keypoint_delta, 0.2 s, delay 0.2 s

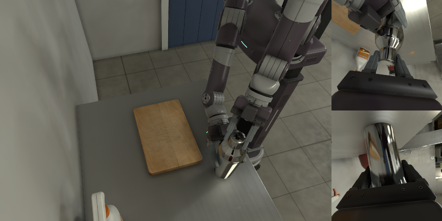R 210 734 368, 18 31 -93, 98 -1 18, 80. L 207 612 374, -32 81 -49, 84 0 -54, 44. Camera 823, 0 79 62, 100 0 0

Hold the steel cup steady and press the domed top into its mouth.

R501500500509498501490500498 L500518499493501508509501497
